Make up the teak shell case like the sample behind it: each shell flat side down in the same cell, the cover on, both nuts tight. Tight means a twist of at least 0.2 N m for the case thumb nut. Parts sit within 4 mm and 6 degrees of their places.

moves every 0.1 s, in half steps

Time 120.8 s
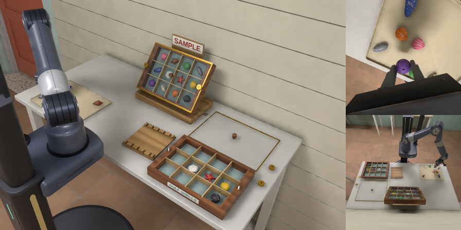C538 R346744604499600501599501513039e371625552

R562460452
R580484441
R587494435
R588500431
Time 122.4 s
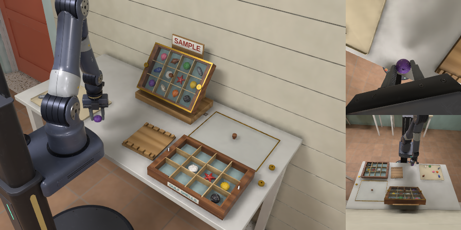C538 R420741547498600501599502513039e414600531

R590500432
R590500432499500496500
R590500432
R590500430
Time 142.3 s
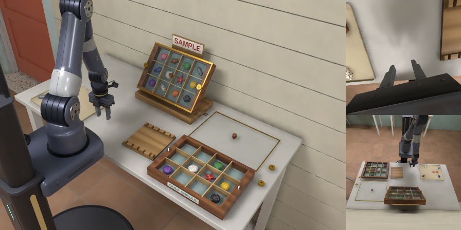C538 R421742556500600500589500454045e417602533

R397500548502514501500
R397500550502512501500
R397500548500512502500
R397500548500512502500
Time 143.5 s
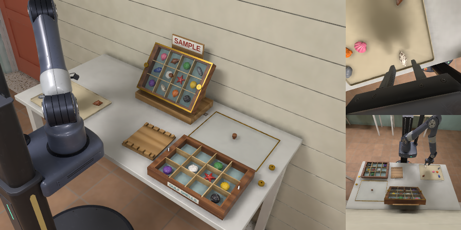C538 R370747580500600501576500435045e382611544

hold
hold
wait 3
R504500499
hold
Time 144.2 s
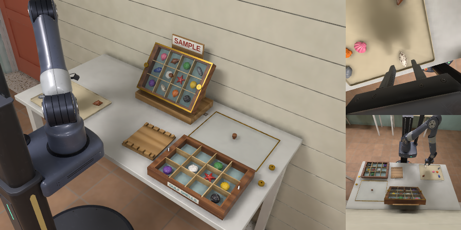C538 R370747580500600501576501435045e382612545

hold
hold
R500512498
R500528498
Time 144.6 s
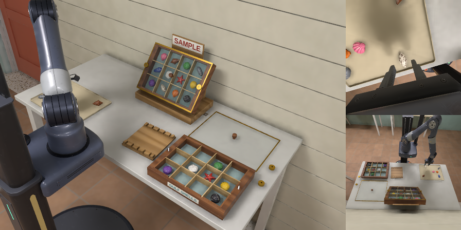C538 R370749580500600501576501435045e382613545

R500544500500502500500
R500552500
R500542500
R500526500
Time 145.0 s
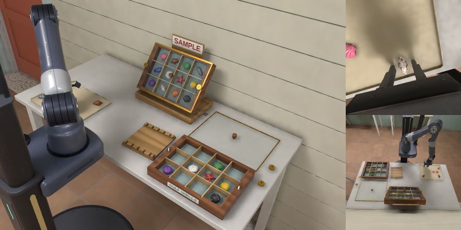C538 R370758580500600500576500435045e380620552

R502512500
hold
hold
R500498498500500500478
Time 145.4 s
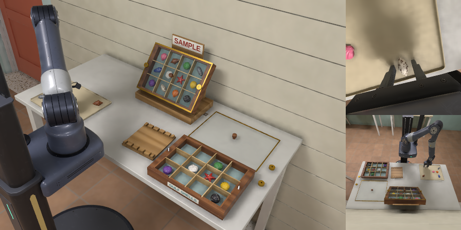C538 R370760580500600501576500435045e379621553

hold
hold
hold
hold
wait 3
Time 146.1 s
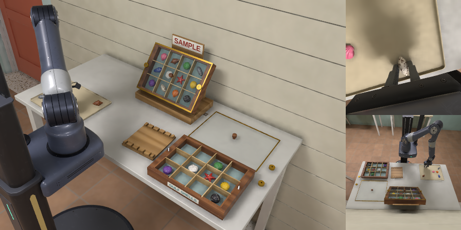C538 R370759580500600500576500435027e379621553

R501478498
R503454497
R510430491
R521420485
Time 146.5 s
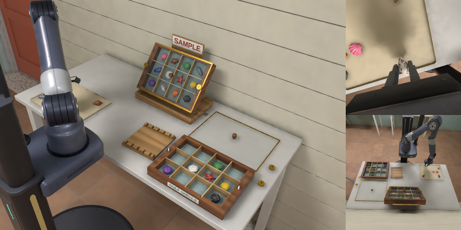C538 R371749579500600501576501435027e382614547

R545436466
R570464450
R586486438
R591496434
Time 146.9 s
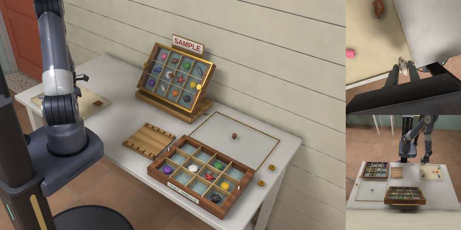C538 R386742568499600501576501435027e391605538

R593500434
R593500434
R594500431
R594500431
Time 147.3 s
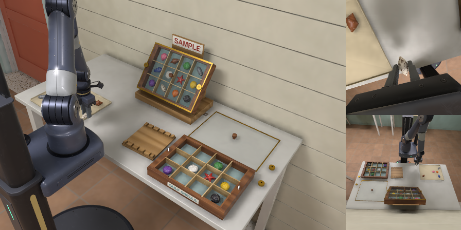C538 R406742554499600501576501435027e404601534

R594500431
R594500431
R594500431
R594500431
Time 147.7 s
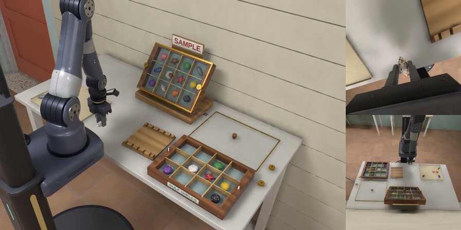C538 R425742539498600501576502435027e419599528

R594500431
R596500431
R597500433499500496500
R595500433
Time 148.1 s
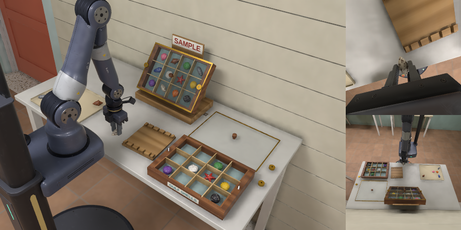C538 R445742525499600501576502435027e435599518

R596500431
R596500429498500499500
R594500431
R595500433
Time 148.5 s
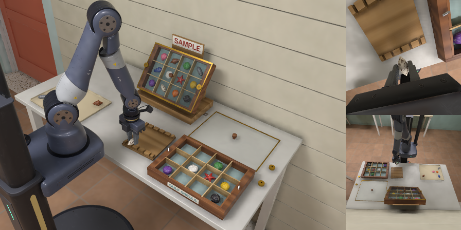C538 R465742511499600501576501435027e446600505

R596500431
R594500431
R594500431
R595498433
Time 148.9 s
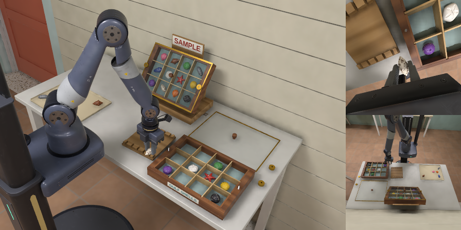C538 R485742496499600501576501435027e454603493

R595500433
R593500434
R594500431
R591500434
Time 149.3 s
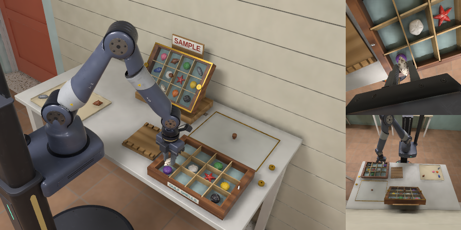C538 R505742482499600501576501435027e462609484

R580504441
R565510453
R538518472
R516522488
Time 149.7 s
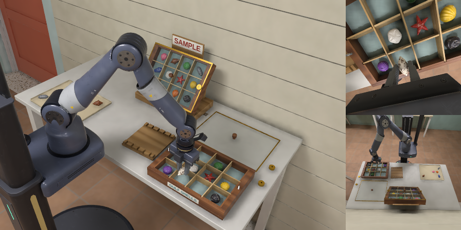C538 R517745473499600501576501435027e469616478

R503514497
hold
R498500500
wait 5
R496498501
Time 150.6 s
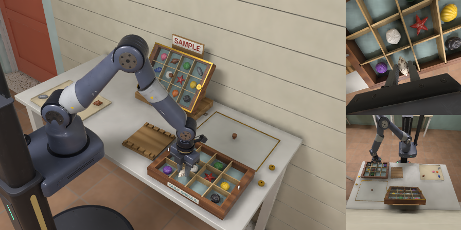C538 R517746473500600501576501435027e470617478

hold
hold
hold
R498510500
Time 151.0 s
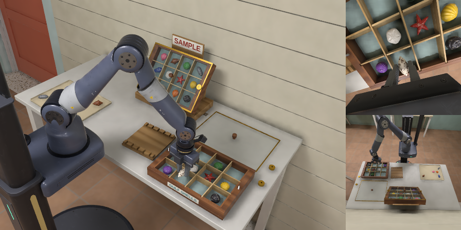C538 R517746473500600501576501435027e470617478

R498524500
R499540502
R499546502498500500500
R500538500
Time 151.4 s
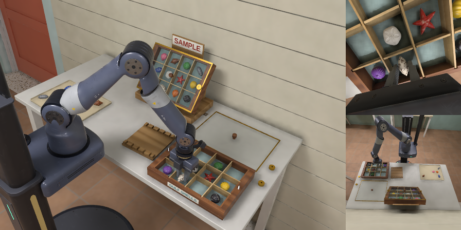C538 R516755473499600500576501435027e474622478

R500524500500500498510
R500510500500500498506
R498502500
hold
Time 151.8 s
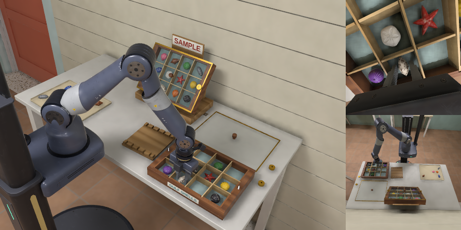C538 R517757473500600500576500435033e476624478

hold
hold
R498478500
R498456500
R492436508
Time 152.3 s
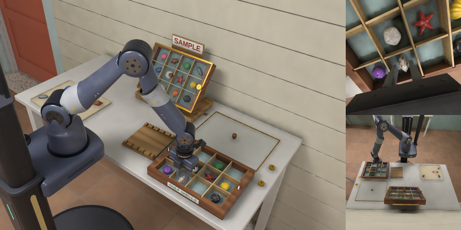C538 R516751473500600500576500435033e474621478

R481432521500502500518
R460450545500506500500
R441476568500510502500
R432494583500512502500
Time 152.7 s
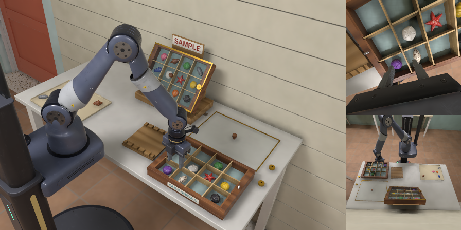C538 R507742485499600500572500431051e465612484

R429498588500512500500
R425498587502512500500
R425500587502512500500
R425500588500514500500
